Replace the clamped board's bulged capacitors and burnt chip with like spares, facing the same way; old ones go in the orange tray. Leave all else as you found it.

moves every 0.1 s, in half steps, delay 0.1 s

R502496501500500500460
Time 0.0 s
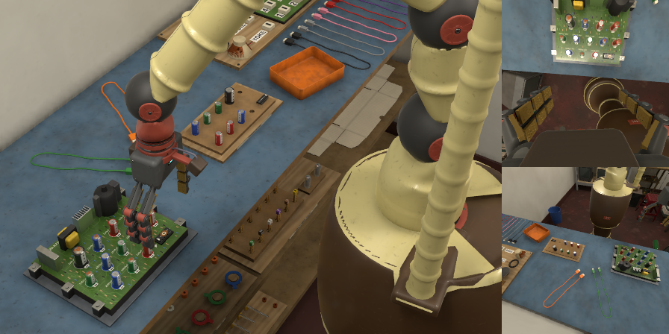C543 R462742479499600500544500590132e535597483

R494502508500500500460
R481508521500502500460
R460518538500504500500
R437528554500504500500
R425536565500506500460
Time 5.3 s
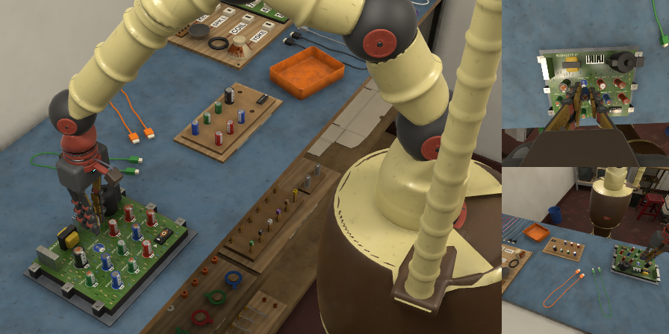C543 R424766502499600501555500584016e499624494

R561472585
R576494602
R580498610500500500500
R584498612
R584500612
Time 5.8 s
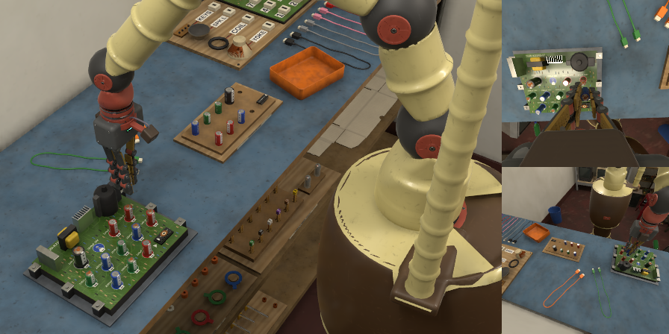C543 R440761525499600500555501584016e510615504

R584500612
R584500612
R584500612
R583502614501498498500
R583502614
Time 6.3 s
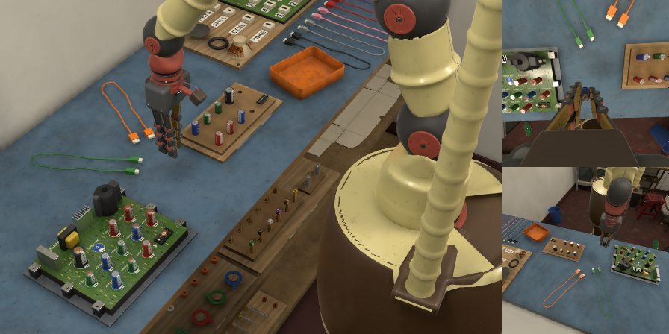C543 R461762554499600500555501584016e521612519

R583500614
R583500614
R583500614
R583500614
R581500613503498499500
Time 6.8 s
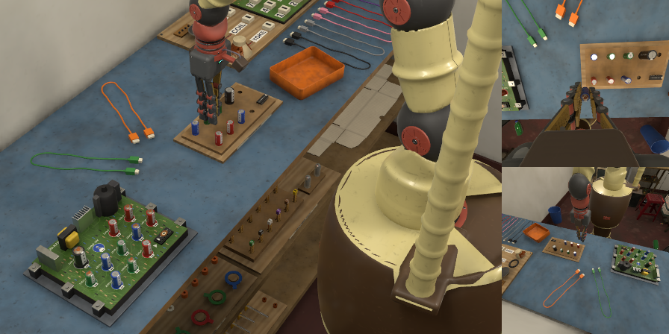C543 R482763584499600499554501584016e530613534

R581500613
R581500613
R582502611
R581504613
R579510611
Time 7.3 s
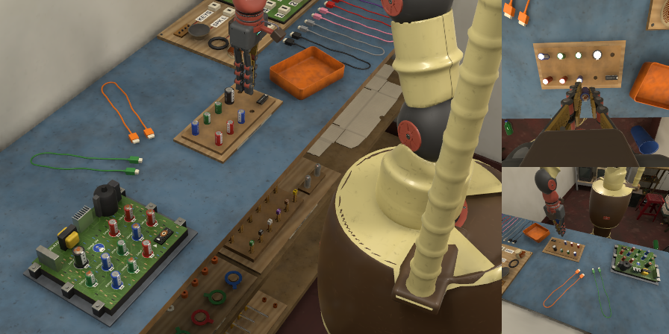C543 R503764613499600500553501585016e541618550

R579514611
R579522609
R576526605503498499500
R567528594
R556526579
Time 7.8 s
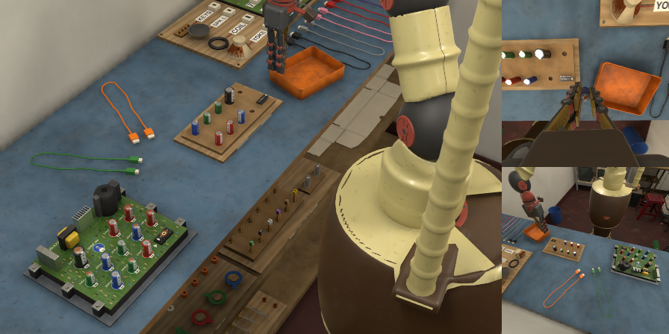C543 R523770642499600499553501585016e550629566

R540518556
R527510535
R513504516
hold
hold
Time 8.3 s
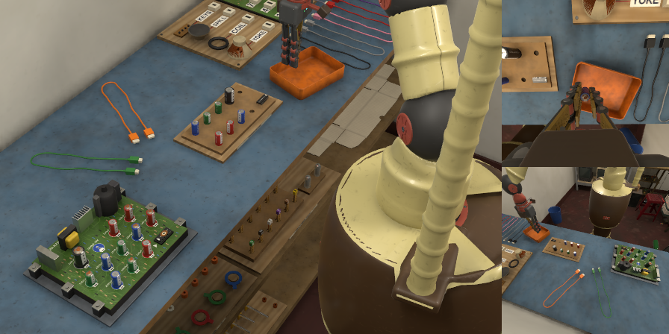C543 R531774653499600500553500585016e555637575

hold
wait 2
R499496497
R499496494
hold
hold
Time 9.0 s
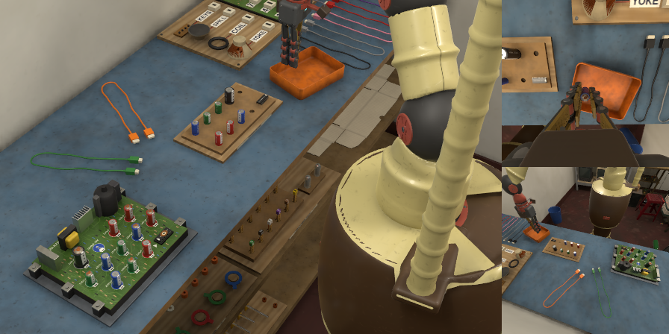C543 R531774653499600501553500585016e555637574

hold
R514498507
R529502517
R546510529
R555522532
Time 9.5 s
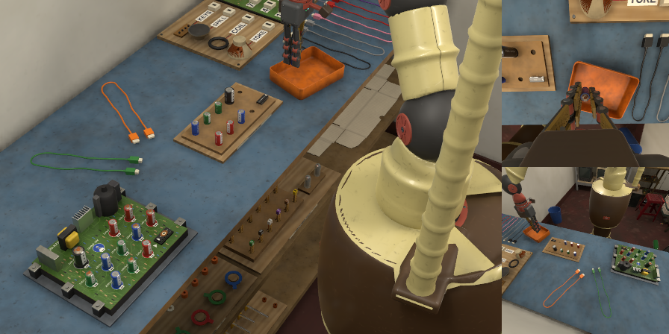C543 R533775654499600501552500585016e556638576

R544538525
R525550512
R508546503
R501530498503500499512
R499512497
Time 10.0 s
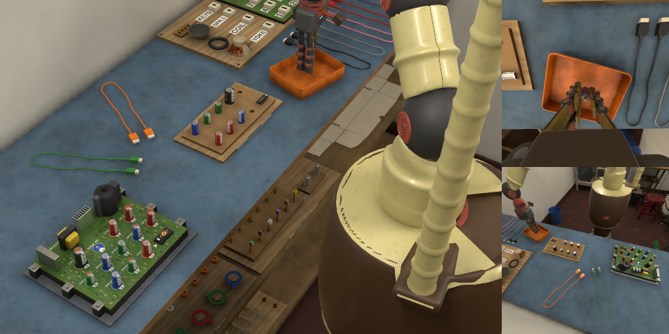C543 R542785660499600500553500585016e560647582

R502502497500500500500
hold
hold
hold
hold
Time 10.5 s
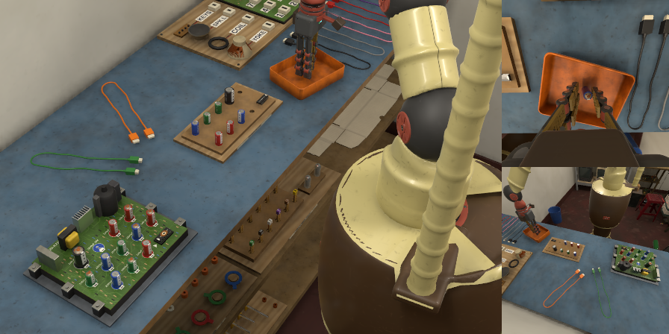C543 R542787660499600500553500585028e560648582

hold
R501474496
R499452497
R493422496
R485412487
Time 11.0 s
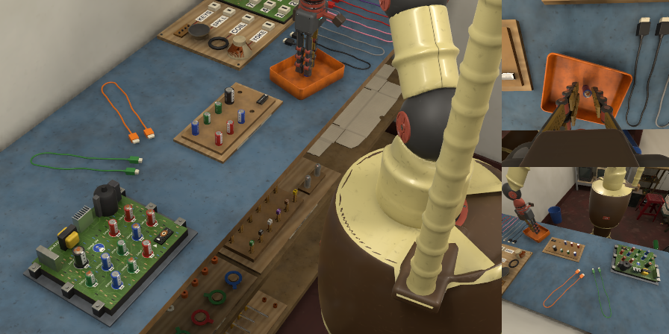C543 R542783660499600501553500585028e560645581

R460420473
R433446457
R412472445
R405484443
R406488439
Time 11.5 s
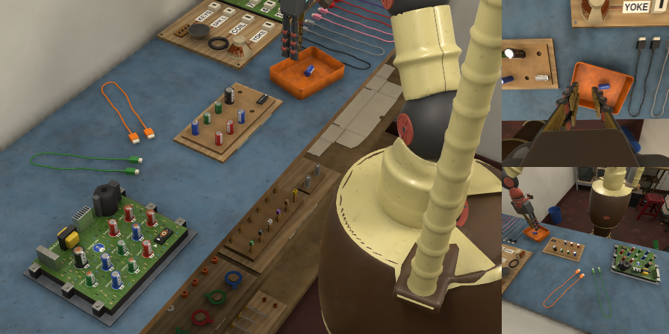C543 R529768652499600501552500585028e554633572

R406488439
R404488438
R403488440
R403488440
R405488441
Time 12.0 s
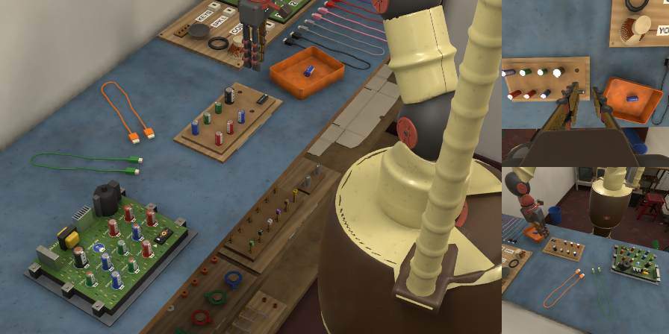C543 R504766637500600501553499585028e541629564

R412488445
R423490450
R444492462
R464492475
R482494488
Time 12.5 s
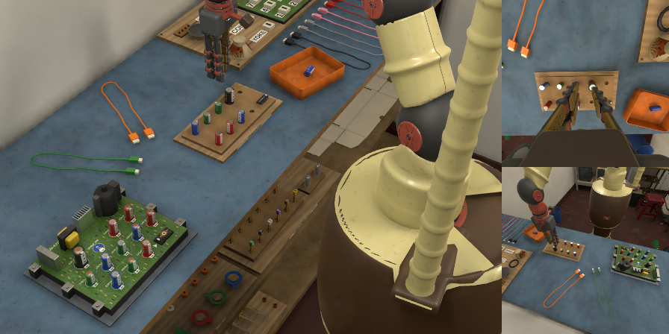C543 R483764624500600501553500585028e531628556

hold
hold
hold
R495500482500480500500
R488502468500460500500
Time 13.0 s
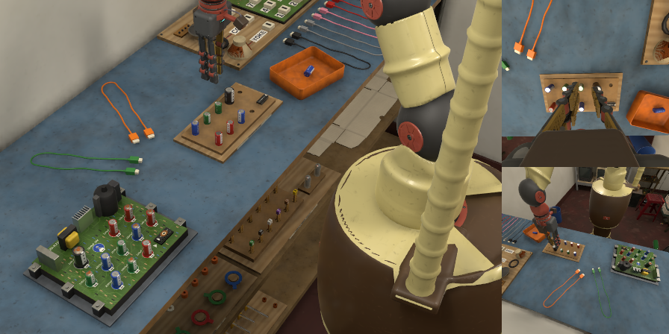C543 R480764623499600500553500585028e530629556

R483506457502442501500
R483506457502434501500
R486506457501428498500
R485504461501428498500
R485506461500428500500
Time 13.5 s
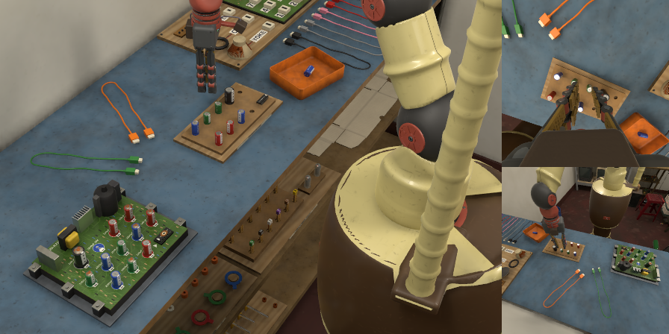C543 R476766614499600501505499600028e527627551

R487506462500428500500
R484504463500428500500
R484504460500428500500
R483508457500428500500
R483514454500430500500
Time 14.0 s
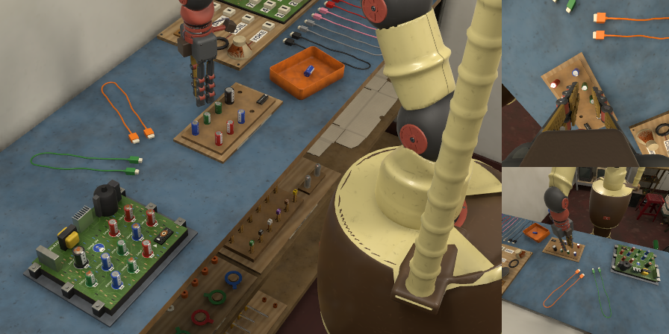C543 R472768604500600501444499583028e524626547

R485532461500448500500
R489550471500470500500
R496560485500488500500
R499556494
R503544499
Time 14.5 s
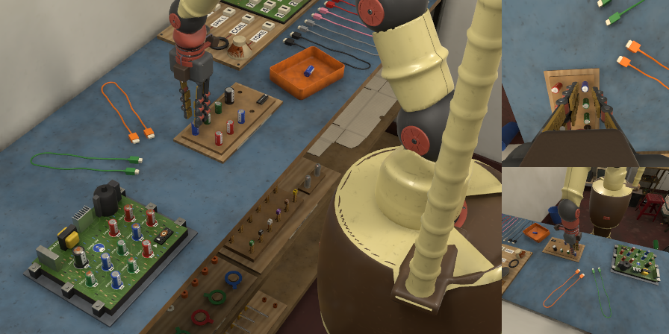C543 R469778596500600501416500555028e519631546

R503532499501500503472
R501516498
R502504497500500500500
hold
hold
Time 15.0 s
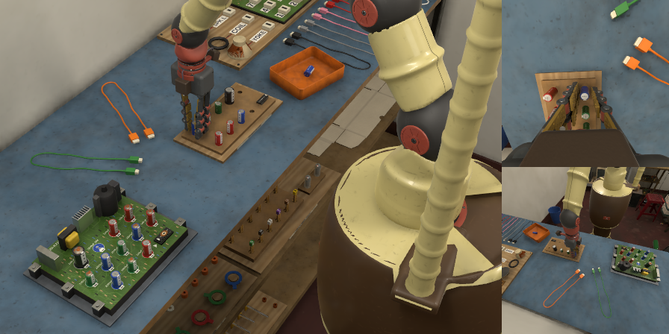C543 R469786596500600501416499554024e517636548

hold
hold
hold
hold
hold
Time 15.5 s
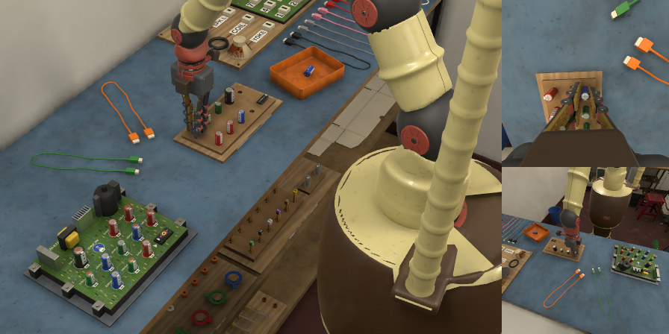C543 R469787596500600501416499554016e517636548

R501480498
R499458497
R499426497
R498406489500502500500
R486406471500506500500
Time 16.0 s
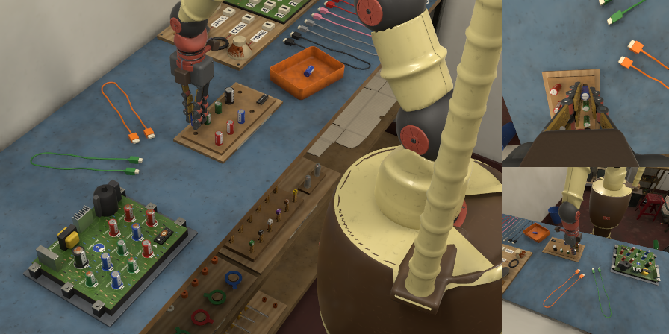C543 R469777596499600501416499555016e520631546

R475424444498514499500
R460454413498530499500
R447476389500544500500
R443490377500554500500
R443492374500560500500
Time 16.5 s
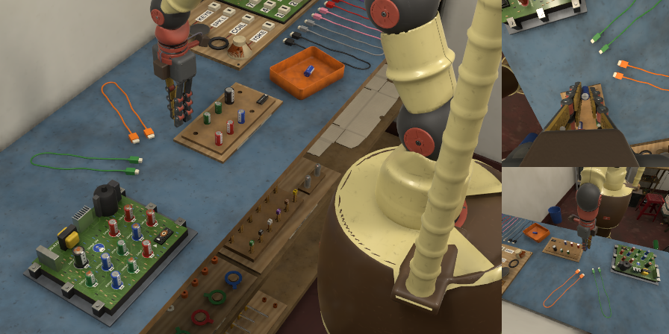C543 R459763577500600502432498574016e520620533

R444492375497566501500
R443492377498570503500
R443492377498572503500
R443492377499572502500
R442492379497570501500
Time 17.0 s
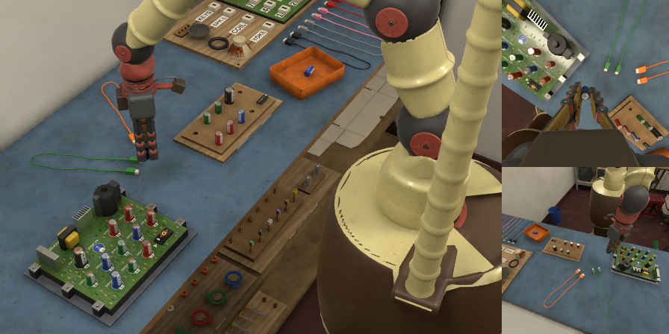C543 R444762544500600502486498599016e513617516

R442492379496568502500
R442492379498564503500
R444492380499560502500
R447498389499550502500
R454508404498540503500
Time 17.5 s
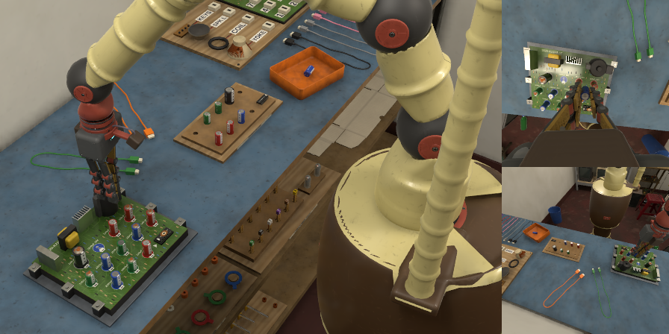C543 R429761512500600502542498591016e506619500

R470534434496524502500
R482558462
R495568487497502501500
R499562497
R503548502
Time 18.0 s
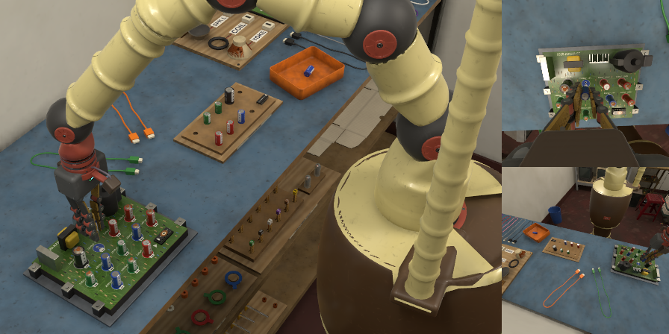C543 R423773499500600501555499583016e498627493

R504536501501500503500
R503518502
hold
hold
hold
hold
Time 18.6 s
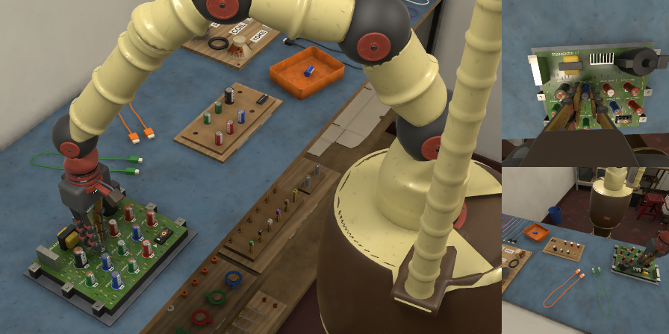C543 R423780500499600501555500583016e495632493

hold
R503496502
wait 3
R504498501
R504502501
R504504501
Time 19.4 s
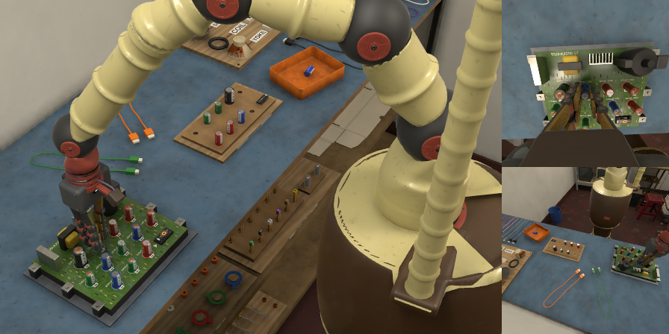C543 R423780500499600501555500583016e495632493

R504504501
R502502501
R502502501
R502504501
R504504501
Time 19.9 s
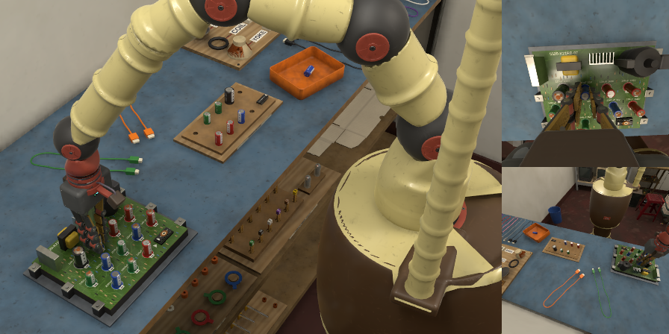C543 R423782500499600501555500583016e494633493

hold
hold
hold
R503504502
R504510501
R504514501
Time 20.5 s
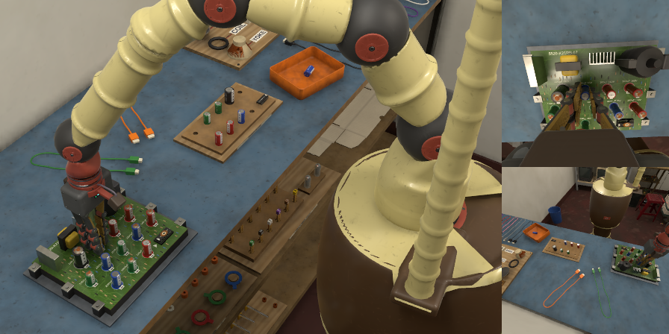C543 R423783500499600501555500584016e494634494

R506518502
R506518502
Re479514503
R507514500
hold
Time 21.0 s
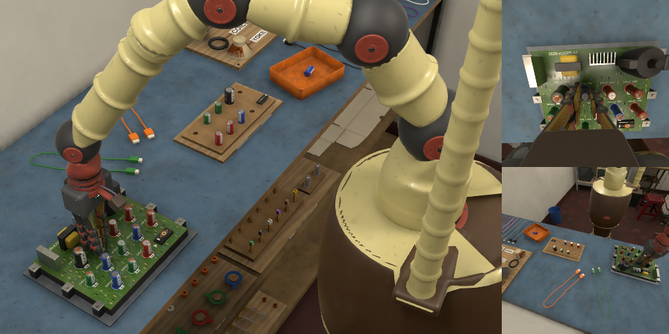C543 R423784500498600501555500584016e493635494

R507512500
R506504502
R504494501499500497512
R504492501
hold
hold
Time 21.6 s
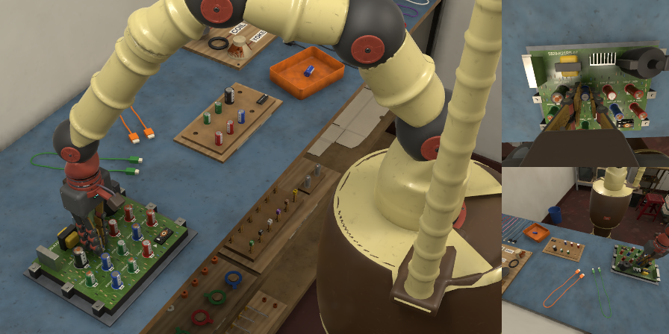C543 R423784500500600501555500584016e493634494

hold
hold
R502492501
R502476501
R502454501
